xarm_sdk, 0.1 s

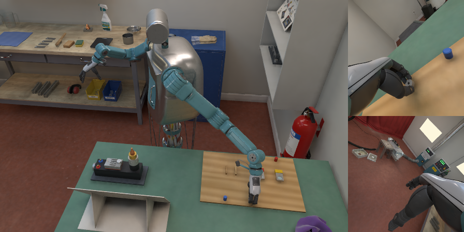R 472 -315 249, 0 0 -100, 100 0 0, 96, tips 15 -12 123, 21 106 124, 4 106 125. L -237 681 30, 0 0 -100, -27 -96 0, 16, tips 15 -31 124, 24 -62 125, 6 -61 125. Base. Camera 338 1417 1283, -19 -75 -64, -97 25 -1
right.set_servo_cartesian([471.8, -315.1, 249.1, 180.0, 0.0, 90.0])
right.set_gripper_position(850)
right.move_thumb(15.0, -12.0, 123.1)
right.move_index(21.2, 105.6, 124.3)
right.move_middle(4.0, 106.3, 125.3)
left.set_servo_cartesian([-237.3, 680.8, 29.9, -179.9, 0.2, -15.7])
left.set_gripper_position(139)
left.move_thumb(15.2, -31.0, 124.0)
left.move_index(24.2, -62.2, 125.2)
left.move_middle(6.0, -61.2, 125.1)
base.move(0.0, 0.0, 0.0)

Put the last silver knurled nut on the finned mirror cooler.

right.set_servo_cartesian([471.7, -314.8, 249.2, 180.0, 0.0, 90.0])
left.set_servo_cartesian([-236.8, 681.0, 50.1, -179.9, 0.3, -15.2])
left.set_gripper_position(0)
left.move_thumb(16.1, -44.4, 120.4)
left.move_index(22.9, -56.4, 123.6)
left.move_middle(5.6, -55.0, 122.9)
base.move(0.1, -0.1, 0.0)
